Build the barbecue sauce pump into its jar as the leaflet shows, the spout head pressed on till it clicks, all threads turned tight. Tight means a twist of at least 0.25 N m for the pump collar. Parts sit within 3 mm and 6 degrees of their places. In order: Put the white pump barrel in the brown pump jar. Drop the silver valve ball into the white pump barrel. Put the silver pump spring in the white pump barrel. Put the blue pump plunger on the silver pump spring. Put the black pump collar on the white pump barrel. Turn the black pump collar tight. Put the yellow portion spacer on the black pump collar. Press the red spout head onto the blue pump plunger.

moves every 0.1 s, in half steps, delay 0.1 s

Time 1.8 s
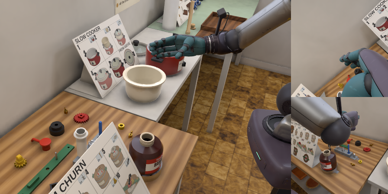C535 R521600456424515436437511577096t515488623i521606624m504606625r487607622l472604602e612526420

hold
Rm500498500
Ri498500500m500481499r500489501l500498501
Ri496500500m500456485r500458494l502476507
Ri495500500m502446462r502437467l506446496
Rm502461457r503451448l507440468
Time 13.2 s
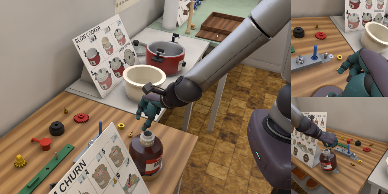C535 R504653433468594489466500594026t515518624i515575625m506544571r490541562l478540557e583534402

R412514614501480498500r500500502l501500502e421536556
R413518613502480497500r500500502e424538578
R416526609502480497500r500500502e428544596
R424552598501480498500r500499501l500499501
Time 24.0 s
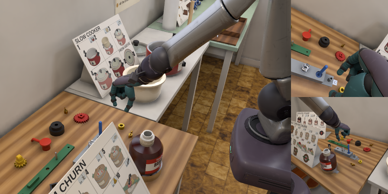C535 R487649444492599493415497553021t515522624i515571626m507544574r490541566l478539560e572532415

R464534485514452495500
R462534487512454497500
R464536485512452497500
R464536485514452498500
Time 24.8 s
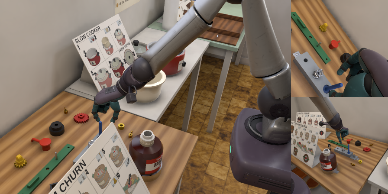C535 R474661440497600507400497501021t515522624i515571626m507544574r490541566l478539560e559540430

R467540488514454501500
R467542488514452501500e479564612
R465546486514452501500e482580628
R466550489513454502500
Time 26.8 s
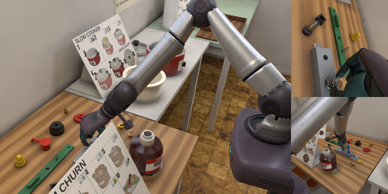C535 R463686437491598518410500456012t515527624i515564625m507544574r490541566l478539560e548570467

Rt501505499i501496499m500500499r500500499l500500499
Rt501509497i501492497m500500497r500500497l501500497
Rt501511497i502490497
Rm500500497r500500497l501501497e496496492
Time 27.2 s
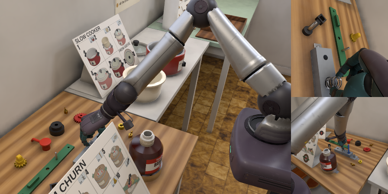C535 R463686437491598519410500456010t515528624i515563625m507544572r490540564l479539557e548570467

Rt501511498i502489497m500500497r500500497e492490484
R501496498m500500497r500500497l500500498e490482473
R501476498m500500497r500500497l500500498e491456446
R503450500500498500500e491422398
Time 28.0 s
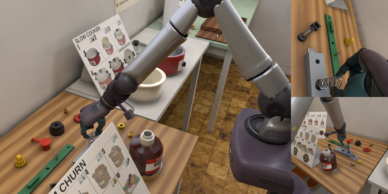C535 R463674437490598518412500453010t515529624i516563625m507544565r490541558l478541553e546555447

R565378486500458500500m500501498r500501498l500501498e576420435
R593392479500456500500
R616412472498454499500
R627428467500456497500
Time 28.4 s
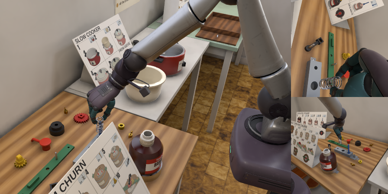C535 R473654434486598516424499435010t515529624i516563625m507545563r490542556l478542551e557541433

R634438465500456497500
R635442463501456498500
R638444463500456500500
R635452463500458500500
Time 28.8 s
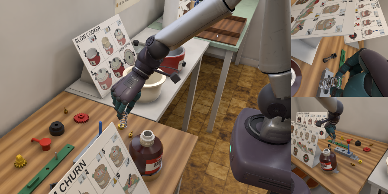C535 R494644428483598512442500419010t515529624i516563625m507545563r490542556l478542550e574532429

R612484471498466499500
R577518480500476497500
R544530488500486497500
R521522496
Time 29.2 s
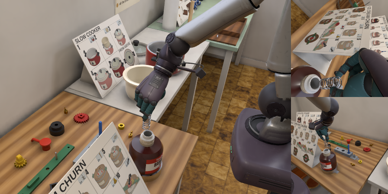C535 R511641423481598509457500410010t515529624i516563625m507545563r490542556l478542550e587528423

hold
hold
hold
hold
hold
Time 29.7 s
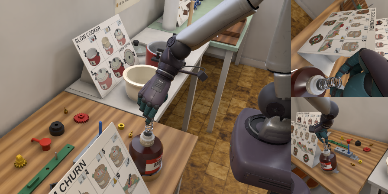C535 R512643423481598508459500409010t515529624i516563625m507545563r490542556l478542550e586528424

R500504500
R500508500
R499514502
R500520500
R500530500
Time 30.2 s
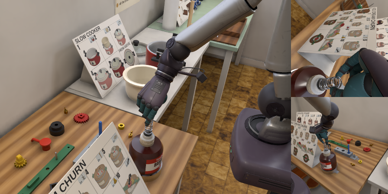C535 R512645423481598509459500409010t515529624i516563625m507545563r490542556l478542550e585529425

R503538500
R502548501
R503552500
R502540501
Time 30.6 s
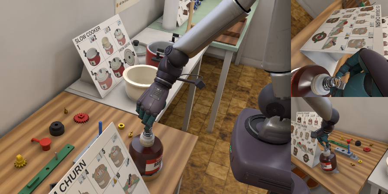C535 R512651423482598508459500409010t515529624i516563625m507545563r490542556l478542550e581530428

hold
hold
R503502500
hold
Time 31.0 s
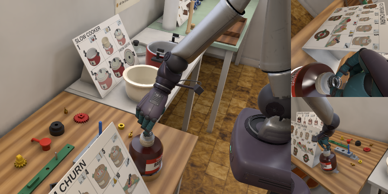C535 R512656423481598509459500409010t515529624i516563625m507545563r490542556l478542550e577532431

hold
R503498500t501506499i500495499
Rt500501500i501500500
R502496501t500498500i500502500
R502490501t500496500i500504500
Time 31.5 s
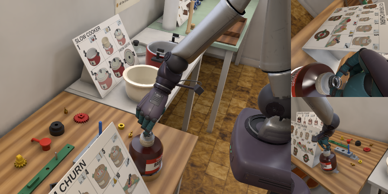C535 R512655423481598508459500409012t515528625i516564626m507545563r490542556l478542550e577532431

R494474505500500503500t500496500i500504500
R482460514502500504500m500500501r500500501l500500501
R451470536502500507500i499502500m500499505r500500503l500498504e488504499
R420494557504500508500m499500506r500499503l501497504
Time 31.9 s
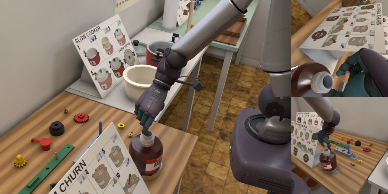C535 R510651424480598509459500409018t515524624i516568626m507545564r490542556l478542551e579531430

R395518574504500508500i499501500m499500506r500498506l500499503
R385530581504500508500m500500502r500500504l501498503
R385534581503500510500m500500502r500500503l501498503
R387536581504500511500m500500502r500500502l501499503
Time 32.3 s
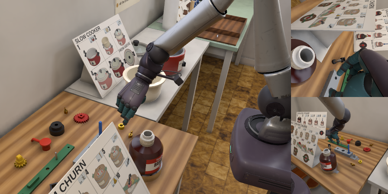C535 R490655437476596511459500409019t515524624i515570626m506544570r491541562l479538557e566538437

R394546575504500511500
R405558567503500510500m500500502r499500502e421572549
R429568549502500507500m500500502r499500502l500500501
R453572530r500500502
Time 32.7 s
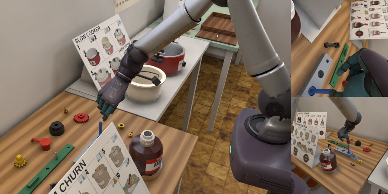C535 R476662448472595512459500409019t515524624i515570626m506544572r490541564l479538558e556546444

R472570517m500500502l500501501
R483562510
R490542507m500499501
R495522504
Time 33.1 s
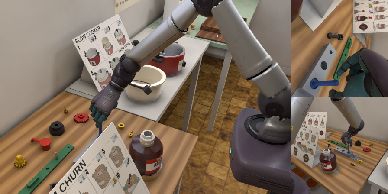C535 R470673451471595513459500409018t515524624i515570626m506544574r490541566l479539559e548556450

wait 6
R501498498
hold
hold
R503498500t500506500i500494500
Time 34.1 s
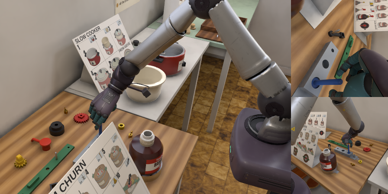C535 R470675451471595513459500409018t515524624i515570626m506543574r490541566l479539559e546558451

hold
Rt500505500i500494500
Rt500505500i501494500
Rt500504500i501494500
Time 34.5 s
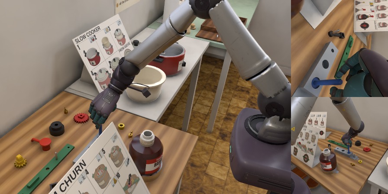C535 R470675451470595513459500409009t515529625i515563626m506543574r490541566l479539559e546558451

Rt500505500i501494500
Rt500505500i500494500
Rt500505500
Rt501504499i501494498
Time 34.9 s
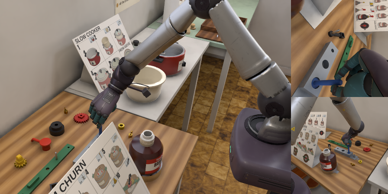C535 R470675451470595513459500409002t515534625i516558627m506543574r490541566l479539559e546558451

Rt501509497i502490496m500500497r500500497l500500498
Rt501513495i502486494
Ri502487495m500500497r500500497l501500497
R501484498t501515495i502486495m500500497r500500497
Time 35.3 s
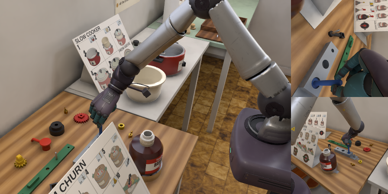C535 R470675451471595513459500409000t515534625i516556625m506543572r490541563l479539558e546558451

R501458498m500500497l501501498
R503430500m500500497r500500497l500500498
R503412500
R511396496t502514496m500500497r500500497l500500498
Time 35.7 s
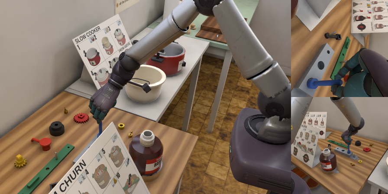C535 R470666451470595513459500409000t515535624i516556626m506543568r490540560l479540555e550553448

R522380487e554436448
R543376472m500500497r500501498l500501498
R568386456
R590404443
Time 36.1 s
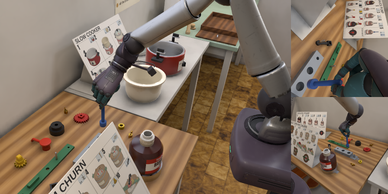C535 R475647447470595513459500409000t515535625i516556626m507544565r491541558l479540552e561541439

R605422433m500501498r499501499l500501499
R612434427
R615440426
R616444425r500501499
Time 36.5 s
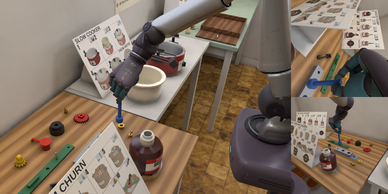C535 R490636437470594513459500409001t515535625i516556626m507545563r490542557l478541552e574533431

R619446424
R606468432
R580504450
R550526470
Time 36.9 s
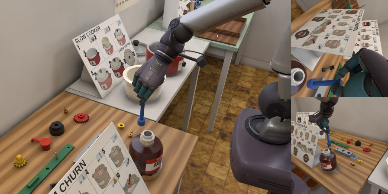C535 R508629425470594513459500409001t515535625i516556626m507545563r490543556l478542551e594527419

R524526488
hold
hold
hold
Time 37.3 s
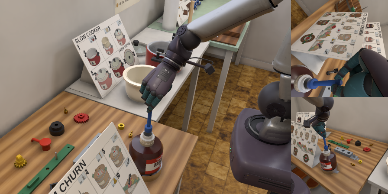C535 R512632423470595513459500409001t515535625i516556626m507545563r490543556l478542551e598527417

R503500500
hold
R500504500
R500510500497500500500
R502516501
R502522501
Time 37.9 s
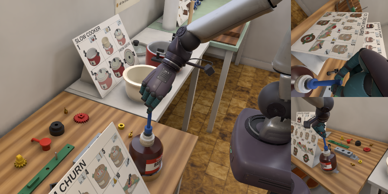C535 R512634423470595513459499409001t515535625i516556626m507545563r490543556l478542551e597527417

R503532500
R503544500
R502554501
R502556501
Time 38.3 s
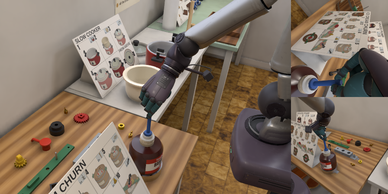C535 R512640422470595512459499409001t515535625i516556626m507545563r490543556l478542551e592527420

R502542501
hold
hold
hold
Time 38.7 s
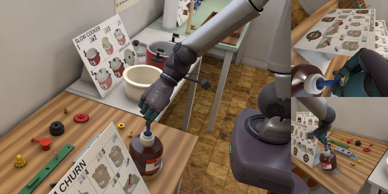C535 R512646423470595512459499409001t515535625i516556626m507545563r490543556l478542551e587528423

hold
Rt501511497i502489497
R502498501t500504499i500496499
R502496501t500499500i500501500
R502494501t500497500i500503500
R503480500t500495500i499505500
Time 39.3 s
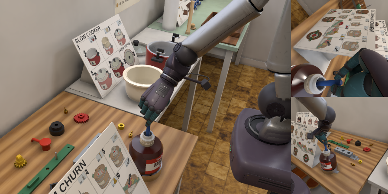C535 R512646423470595512459499409003t515534625i516557626m507545563r490543556l478542551e587528423

R503462500t500493500i499509499m500501504r500500503l500499502
R503444500t500496500i499506499m500499504r500499504l501498505
R502436501t500499500m500499508r500498507l500499504
R502450501m500500505r500499504
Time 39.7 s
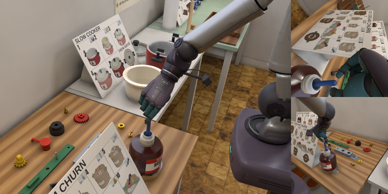C535 R512641423470595512459499409013t515527625i515565625m507545566r490542559l478540554e591527421

R502470501m499501504r500501503l500500502
Rm499500502r500500502
Rm500500502r500499503
Rm500500502l500500502
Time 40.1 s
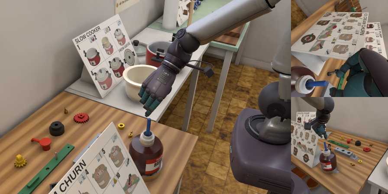C535 R512635423470595512459499409012t515528625i515566625m506544572r490542564l478540557e596527418

Rm500500502
Rt500499500i500501501m500500502
Rt500491501i500511502m499501511
Rt500477502i504525502m498513534
Rt500467499i507533499m499542547
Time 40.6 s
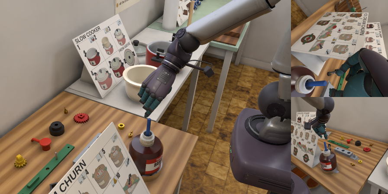C535 R512634423470595512459499409021t515522626i515574627m506544581r490540566l478540559e596527418

Rt500470497i506524498m499556537l501499501
Ri505514497m502543515
Rm502525501
hold
